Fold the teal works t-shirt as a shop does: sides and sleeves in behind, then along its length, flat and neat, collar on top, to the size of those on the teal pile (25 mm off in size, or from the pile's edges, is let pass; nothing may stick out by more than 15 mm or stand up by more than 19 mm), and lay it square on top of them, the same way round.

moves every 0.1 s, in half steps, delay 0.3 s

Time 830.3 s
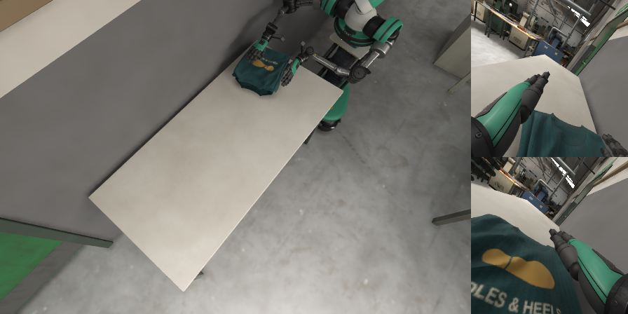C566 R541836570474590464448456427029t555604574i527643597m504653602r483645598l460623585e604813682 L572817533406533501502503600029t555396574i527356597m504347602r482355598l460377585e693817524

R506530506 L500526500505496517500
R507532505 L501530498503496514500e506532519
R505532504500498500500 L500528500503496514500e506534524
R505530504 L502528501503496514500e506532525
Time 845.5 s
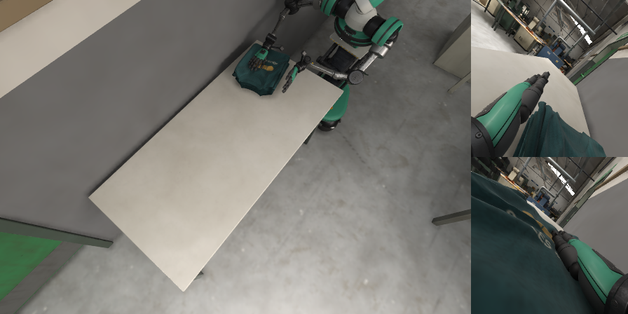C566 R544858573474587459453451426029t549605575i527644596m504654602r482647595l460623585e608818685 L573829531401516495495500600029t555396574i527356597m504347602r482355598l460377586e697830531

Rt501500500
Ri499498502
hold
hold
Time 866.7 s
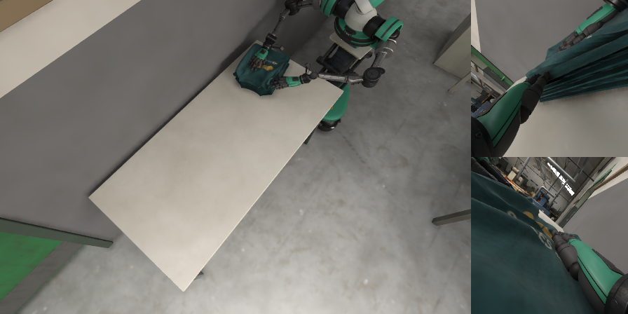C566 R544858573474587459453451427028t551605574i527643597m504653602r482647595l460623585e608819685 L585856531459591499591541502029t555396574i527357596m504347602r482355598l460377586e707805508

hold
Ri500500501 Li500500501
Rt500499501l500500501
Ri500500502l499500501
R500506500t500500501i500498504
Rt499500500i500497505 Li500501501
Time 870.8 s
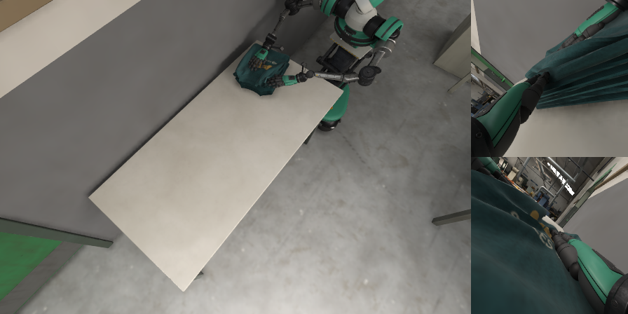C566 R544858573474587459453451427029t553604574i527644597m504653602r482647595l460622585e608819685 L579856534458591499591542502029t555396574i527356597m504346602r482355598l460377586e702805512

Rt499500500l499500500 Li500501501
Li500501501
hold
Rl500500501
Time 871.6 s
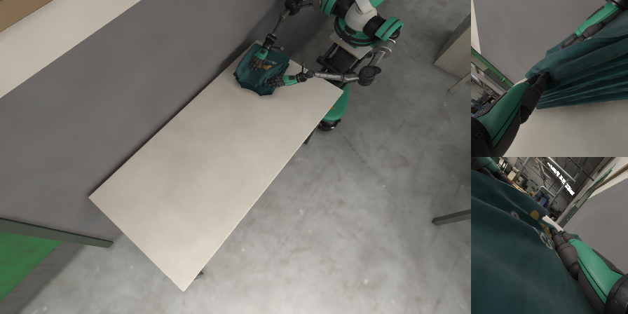C566 R544858573474587459453451427028t551605574i527643596m504653602r482647595l459623585e608819685 L579856534458591499591542502029t555396574i526356597m504346602r482355598l460377586e702805512

Rt501500500 L499510502
L499512502500500500500
L500512500
Rt499500501i500498502 L500510500i501503503
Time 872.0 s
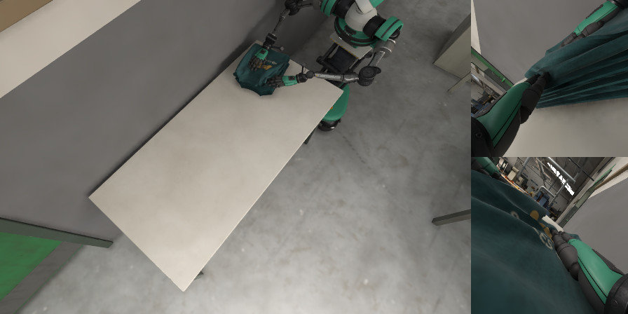C566 R544858573474587459453451427029t551605574i527644597m504654602r482647595l460623585e608819685 L579857534458591499591542502030t555396574i527356596m504346601r482355598l460377586e702806512

Rm500499500l500500499 L500510500m500502502r500501500
Rt500500501 L500510500i501504504
L500512500t500501501i501504505r500501500
Lm500503503
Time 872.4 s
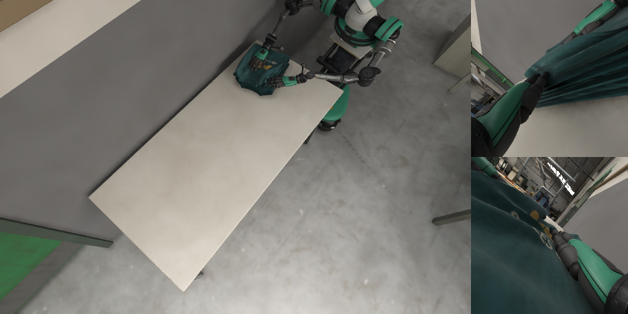C566 R545858573474587459453451427028t551605574i527643597m504653602r482647595l460623585e608819685 L579858534457590499590543502030t555396574i527355595m504345601r482354597l460377586e702808512

Rt499500500m500500501l500500501 L500512500
Rt500500499 Li500505506
L500514500t501500500
Rt501499500 Li500506506m500503503r500501502
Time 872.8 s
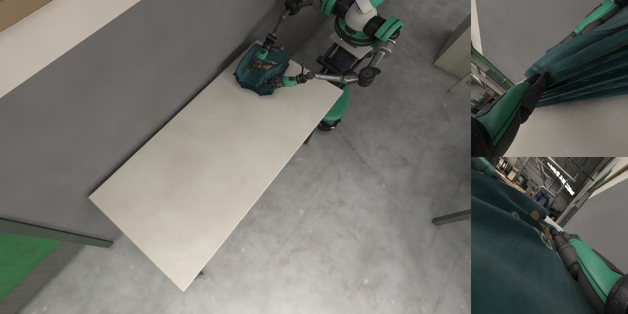C566 R545858573474587459453451427028t552605575i527643597m504653601r482647595l460623584e608819685 L579858534456590499590544502031t555396574i527355595m504346601r482354596l460377586e702808512

L502514501i500506507m500503504
Rt500500501l500499501 Lr501502502
Rt498501500 Lr501502502
Rt499500500 L500516500i501507508m500504504
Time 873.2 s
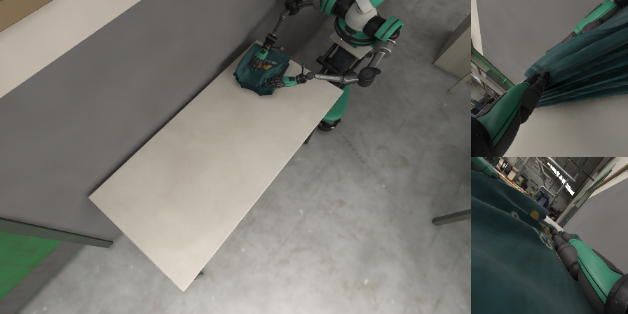C566 R545858573474587459452451427029t552605574i527643597m504653602r482647595l460623585e608819685 L579858534456590499590544502030t555396574i527355595m504346601r482354596l460377586e703809512

Lr500502503
Lt501501501m500504504
Rt499500500 Li500508508m500504504
Rt499501500 Lr500503503
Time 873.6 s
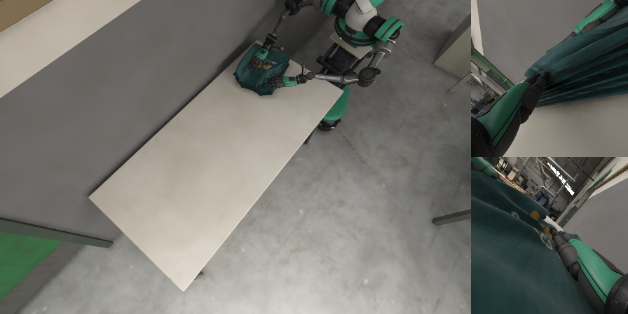C566 R545858574474587459453451427028t551605574i527643597m504653602r482647595l460623585e608819685 L579858534455589499589545502030t556396574i527355595m504346601r483354596l460377586e703809513

R500510500 Li500508508m500503504
Lm500503504
Rt501499500 Li500508508
hold
Lr499502503
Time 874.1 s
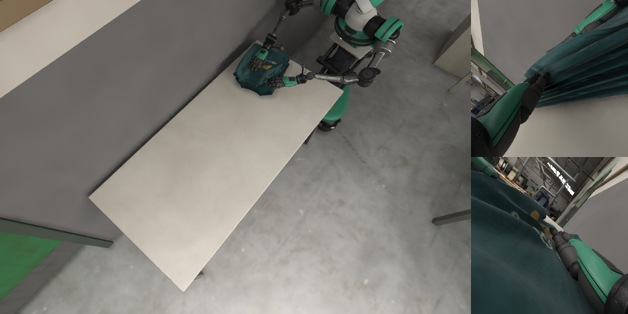C566 R545858573474587459453451427028t550606574i527643597m504653602r482647595l460623585e608819685 L579858534455589499589545502030t556396575i527356596m504347602r483355597l460377586e703809513

Rt500500501 L501516503
Rt501500501 Li501508508
Lt500500499
Rl500500499
L500516500r500502502
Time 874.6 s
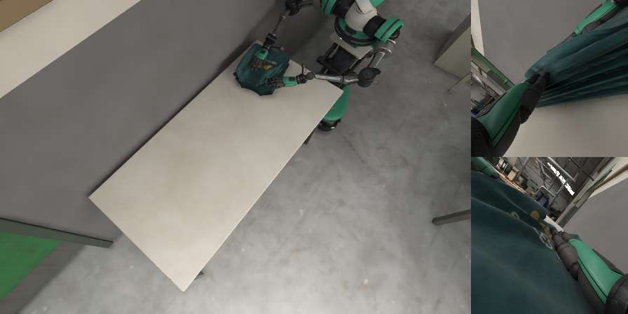C566 R545858573474587459452451427028t551605574i527643597m504653602r482647595l460623585e608819685 L579858534455589499589545502030t556396575i526357597m504347602r482355598l460377586e703810513

hold
Rl500500501 Lr499503502
Rt500499500 Lm500502503
Rt501499500 Li501507508r499503502
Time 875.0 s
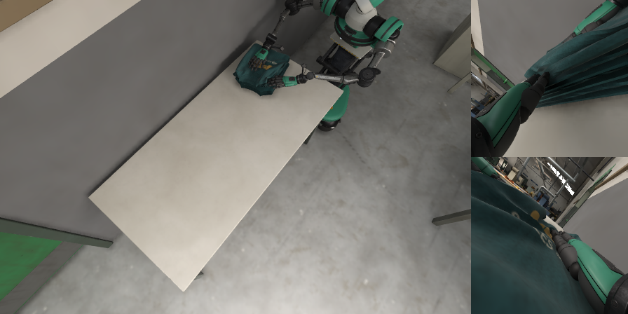C566 R545858573474587459453451427028t552605575i527643597m504653602r482647595l460623584e608819685 L579858534455589499589545502029t556396574i526357597m504347602r483355598l460377586e703809513

Lr500502502
Rt501500500 Lm500503502
Rt499501500 Li502508508m500502502
Rl500499500
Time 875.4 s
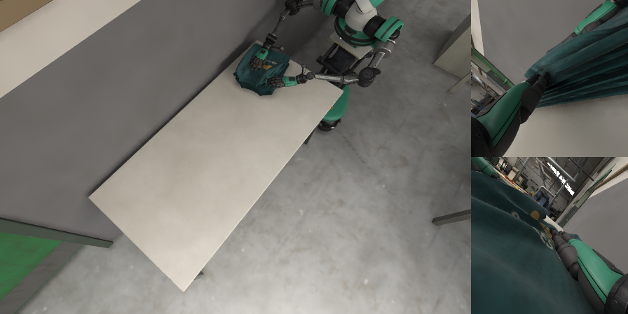C566 R545858574474587459452451427029t551605574i527643597m504653602r482647595l460623585e608819685 L579858534455589499589545502030t556396574i526356597m504347602r482356597l460377586e703809513

Lm500503502
Lm500503501r500501501
Rt500499500
Rt501499500 Li501507507m500501499
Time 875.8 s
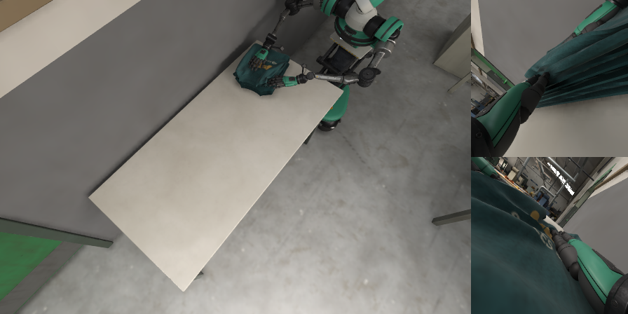C566 R545858574474587459452451427028t551605574i527643597m504653602r482647595l460623585e608819685 L579858534455589499589545502029t556396574i527357597m504348604r482356598l460377586e703809513

Rl501500501 Lm500501499r500501502
Rt501500500 Lm500502501
Rt499500500 Li501507508r500501502
Rl500499501 Lm500502503
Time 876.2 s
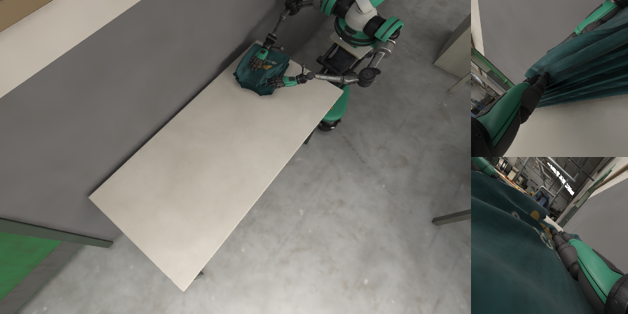C566 R545858574474587459452451427029t551605574i527643597m504653602r482647595l460623585e608819685 L579858534455589499589545502029t556396574i527357597m505348602r482356597l460377586e703809513

Rt500500501 Lm500502503
Rt499500500 L499512502i501508508m500503504
Rt499500500 L500500500500500489500i501507507
Rt500499500 L503486499499500485500i501507507m500502503
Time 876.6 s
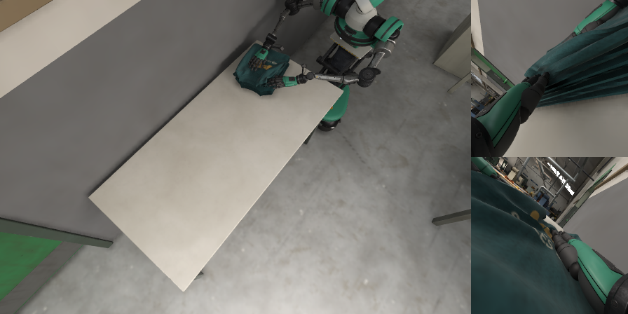C566 R545858574474587459452451427028t550605574i527643597m504653602r482647595l461623585e608819685 L580858534455589499589545502029t556396574i527356597m505348601r482355597l460377586e703810512

Rt500500501 L510476495499500485500
Rt499501500 L515468493500502487500m499500501r500500499
L522460491500500489500i501502501m500498498r500499499
Rt501500500l499500500 L526454492499498491500i500496496m500497497
